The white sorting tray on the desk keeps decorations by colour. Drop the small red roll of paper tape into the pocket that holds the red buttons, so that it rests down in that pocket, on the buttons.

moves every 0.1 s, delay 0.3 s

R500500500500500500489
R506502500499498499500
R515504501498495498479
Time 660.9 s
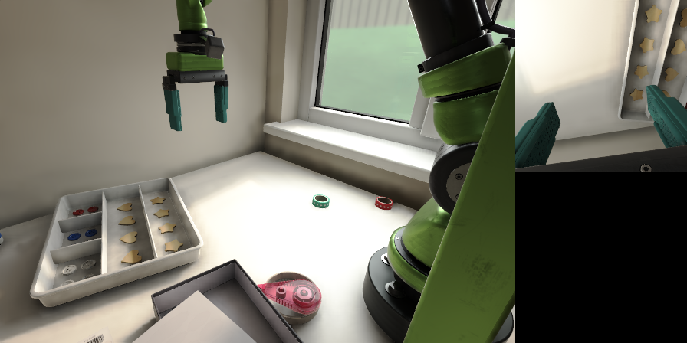C524 R472534382500600500427500432094e534460338

R528507502497492496500
R540510503495489494476
R548513503494486493500
R551514504495485492500
R552515504495484491500
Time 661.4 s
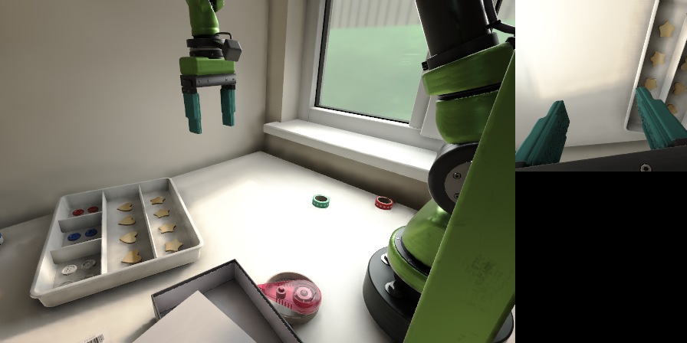C524 R480536382504600497433500426067e536459337

R553515504495484491500
R553515504496485491500
R552516504497485491500
R551516504497485490500
R551516505497484490500
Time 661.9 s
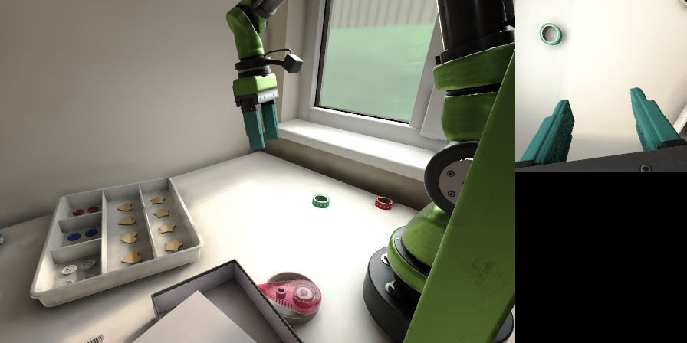C524 R508544383520597490457500410062e544456336

R551517505498484490500
R551518505499485490500
R551519505500485490500
R551520505500485490500
R549521505500485490500
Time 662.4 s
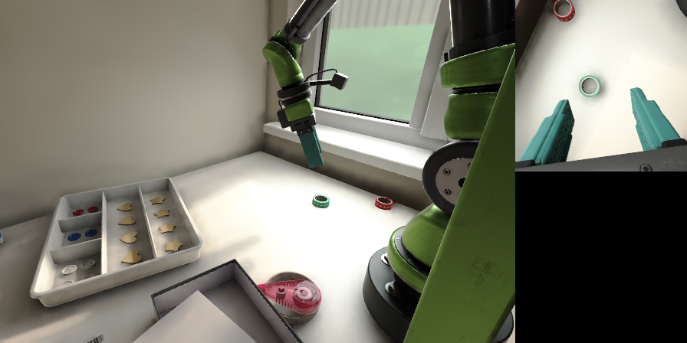C524 R536553384539592493484500401062e548455335

R548522506501485490500
R543523506502485491500
R537523506502487492500
R527520505502490494500
R517515503501493496500
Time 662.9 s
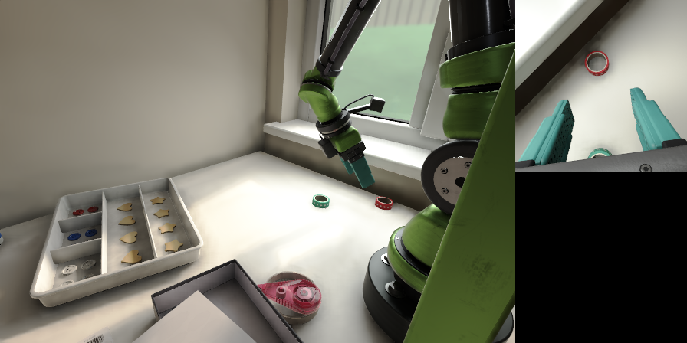C524 R562565386555583507512500401062e549455337

R509509502501496497500
hold
hold
R501501500
R506506501
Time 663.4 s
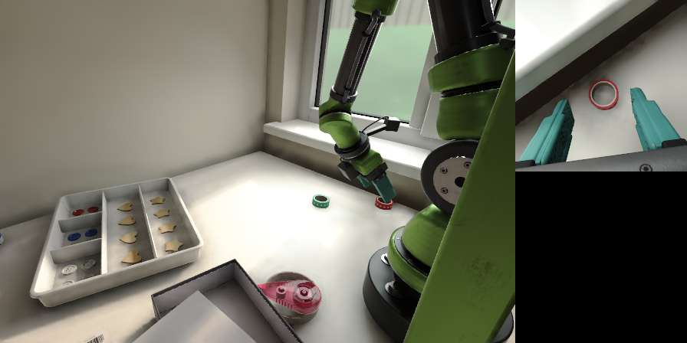C524 R573573387561578516526500404062e546458344

R511511501
R512513502
R511513503
R508511503
R505507502500500500468
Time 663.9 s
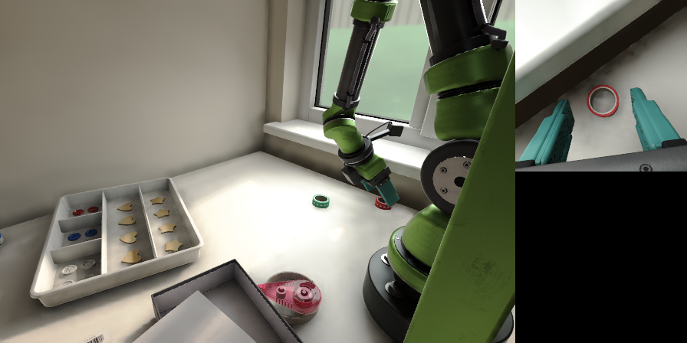C524 R576576387561578516526500403062e545459347

R503503501
hold
hold
R500501500
hold
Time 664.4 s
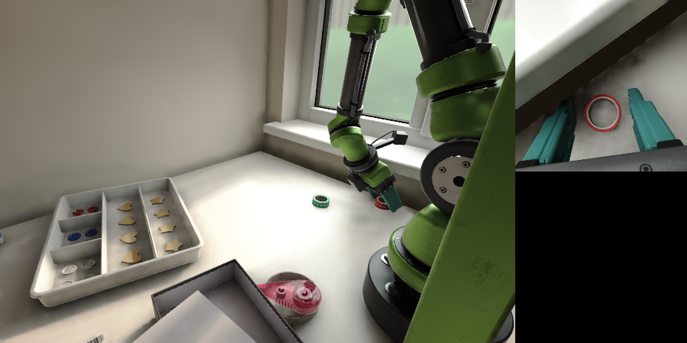C524 R580580388561578516526500403050e543462352

hold
hold
R500501500500500500494
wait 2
R495493498500501500500
R489485496500502500500
R482476494500506500500
R475471492500510500500
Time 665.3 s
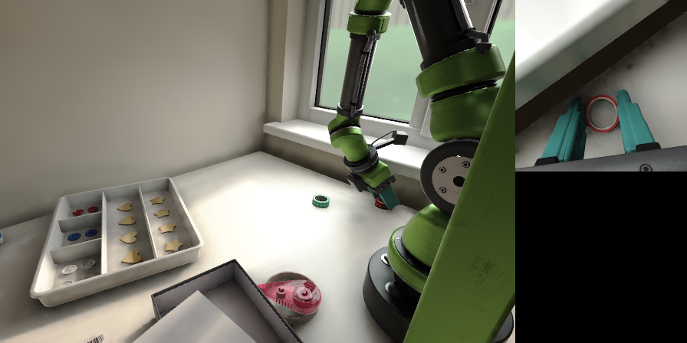C524 R580580388561578516526500403035e543463352

R469472491500515500500
R465476491500518500500
R462481491499519500500
R462485492499519500500
R462489492500519500500
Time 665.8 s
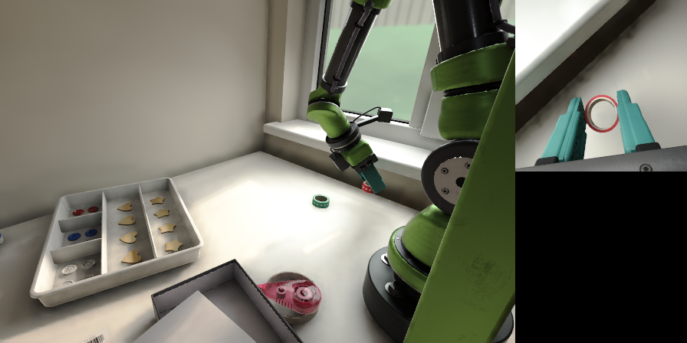C524 R567567385563578506508500400035e546457342

R461492493500519500500
R461494494500519500500
R462496495500519500500
R462498495500518500500
R462499495500518500500
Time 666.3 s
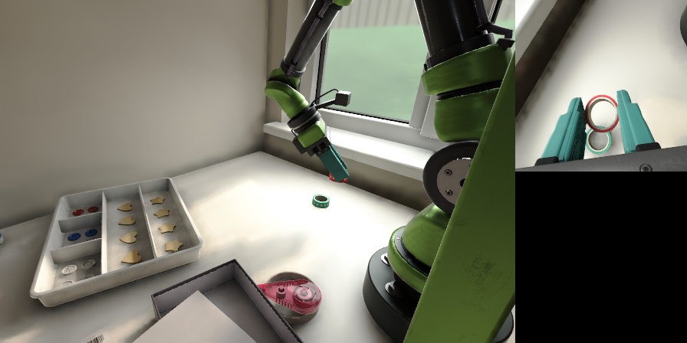C524 R546560382561578483474500404035e540459344

R462499495500519500500
R462499495500519500500
R462499495500519500500
R462499496500519501500
R463499496500519501500
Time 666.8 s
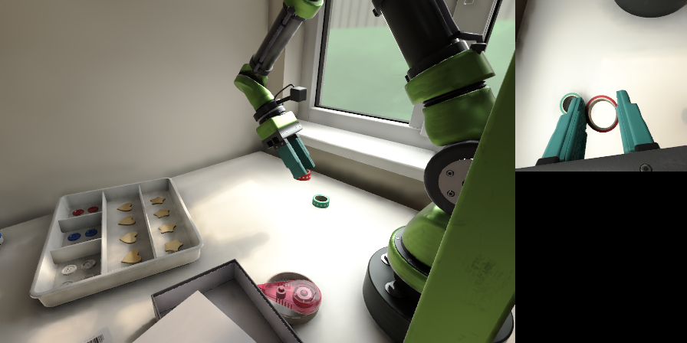C524 R525559380552577463442500418034e532466350

R463500496500519500500
R462500495500519500500
R462499495500519500500
R462499495500519501500
R462499496500519501500
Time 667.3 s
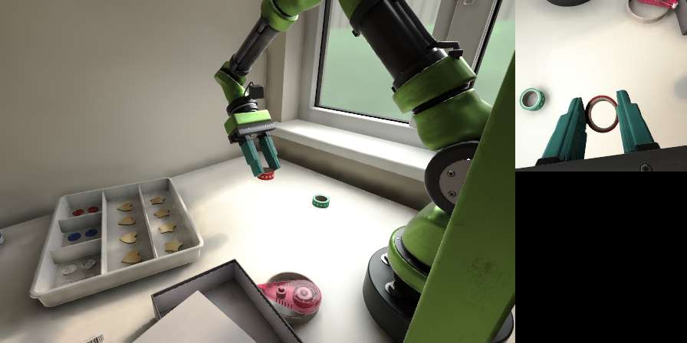C524 R505558378536577448418500443035e525472355

R462499496500519500500
R462500495500519500500
R462500495500518500500
R462499495500519500500
R462499495500519501500
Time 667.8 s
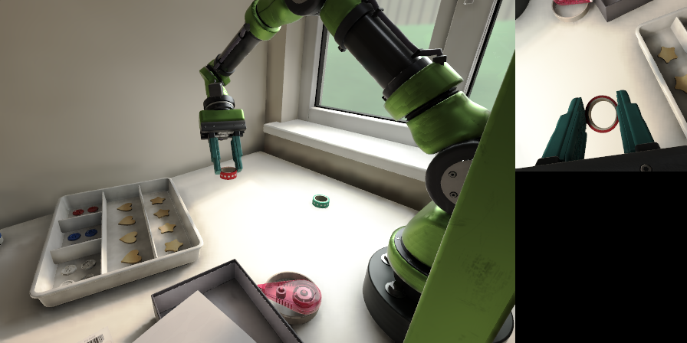C524 R484558377516577439403500475035e520478358

R462499495501519501500
R461499495500519500500
R461499495500519500500
R462499495500519500500
R462500496500519500500
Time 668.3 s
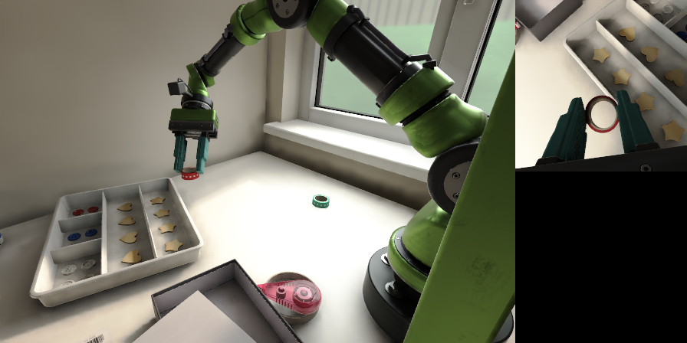C524 R463557375494578437400500510035e515482357

R461500495500519501500
R462500495501519501500
R462500495501519500500
R461501495500519500500
R461503495500519500500
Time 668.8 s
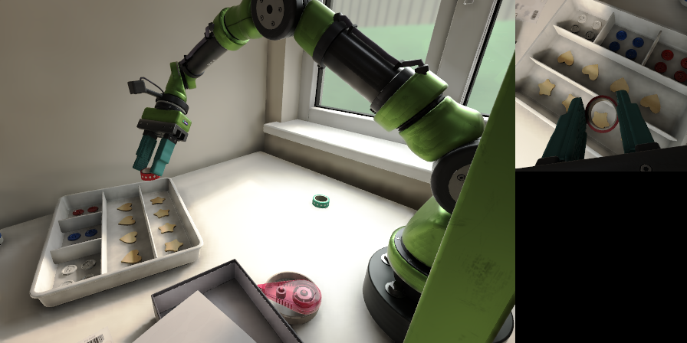C524 R443557373473577443410500543035e509485354

R462504495500519500500
R462506495500519500500
R463508495501519500500
R467511496501518501500
R473513497500515501500
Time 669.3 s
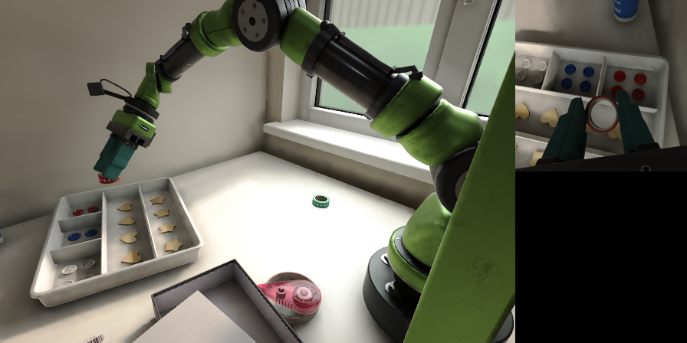C524 R422558371455578455430501571035e503489348

R481513498500511500500
R488510498501508500500
R495506499
hold
R500501500500500500500
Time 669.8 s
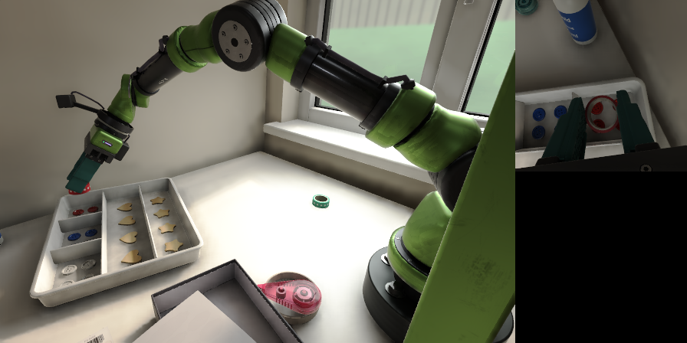C524 R407564370445578469451500587035e498494343

R500500500
R500501500
R501508501
R501516501
R501520501
R501520500500501500500
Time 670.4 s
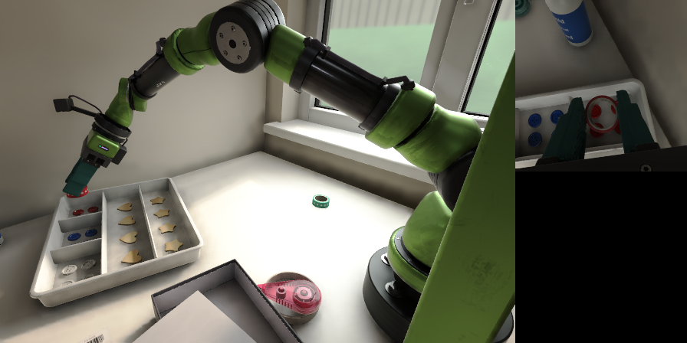C524 R406565370444578471453500589035e497495342

R501518500
R500514500
R500511500
R500508500500500500514
hold
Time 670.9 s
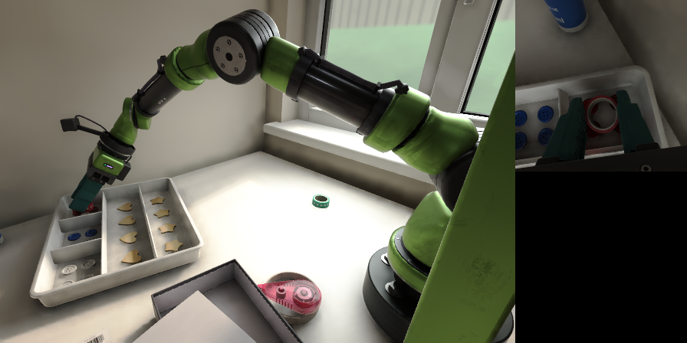C524 R407575370444578471454500589035e496498343

R500501500
hold
hold
hold
hold
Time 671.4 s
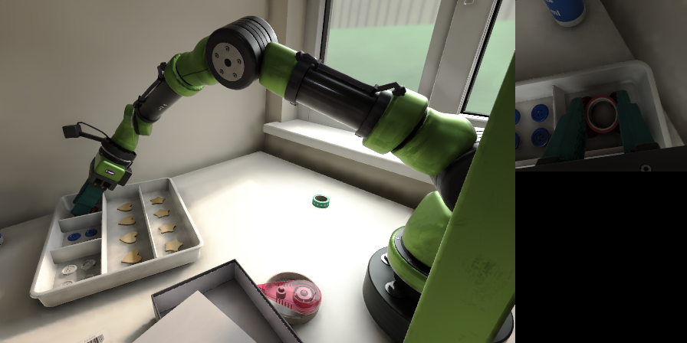C524 R407578370444578471454500589038e495500344

hold
R502492502
R505482503
R509471505e507481495
R512464504500500500540
R512461500500500500540
R511464496500499499540
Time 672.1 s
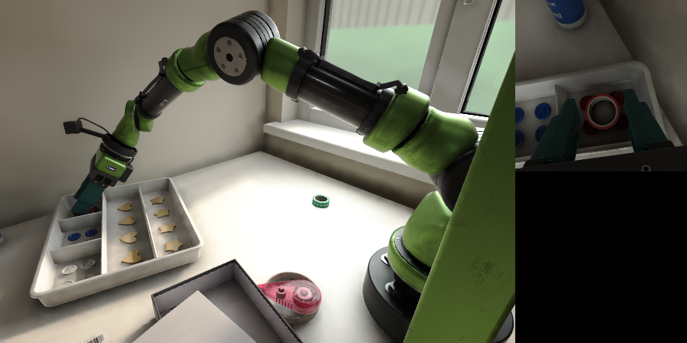C524 R408575370444578471454500589049e496498343

R508474493500499499540
R505483494500500500540
R503492497500500500528
hold
hold
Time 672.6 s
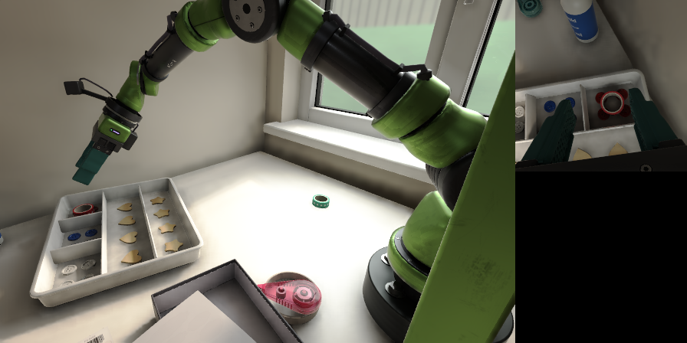C524 R414557370444578471454500589066e502485339

hold
hold
hold
hold
hold
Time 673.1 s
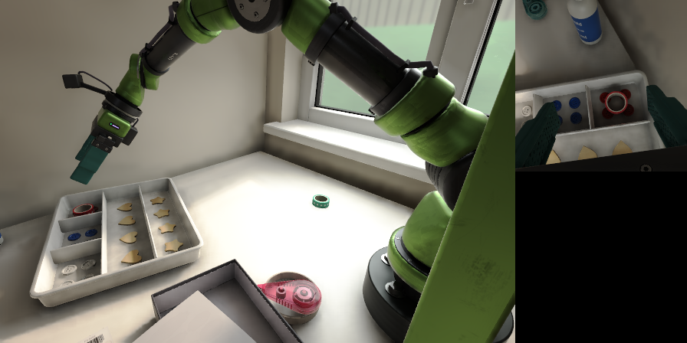C524 R414554369444578471454500589094e503484338

hold
hold
hold
hold
hold
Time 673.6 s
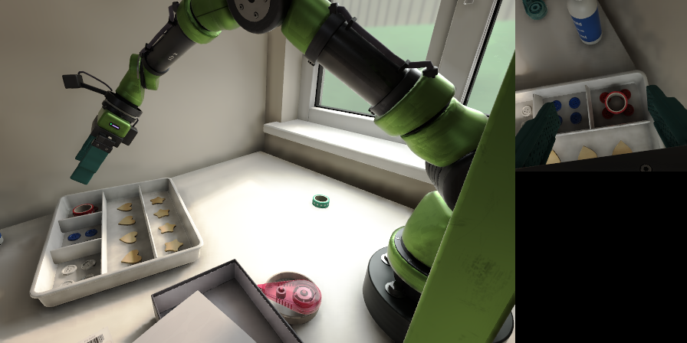C524 R414555369444578471454500589094e503484338

done
